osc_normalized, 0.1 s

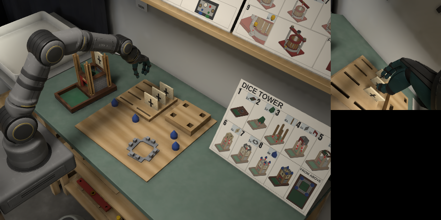R 593 20 175, -4 1 -100, 100 4 -4, 22, tips 12 22 105, 20 57 105, 5 57 105. Base. Camera -201 -939 1119, 51 53 -68, 71 -70 0

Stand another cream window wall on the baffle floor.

[0.003, -0.057, -0.069, 0.005, -0.006, 0.005, 0.45, 0.000, 0.000, 0.000, 0.000, 0.000, 0.000, 0.000, 0.000, 0.000, 0.000, 0.000, 0.000]
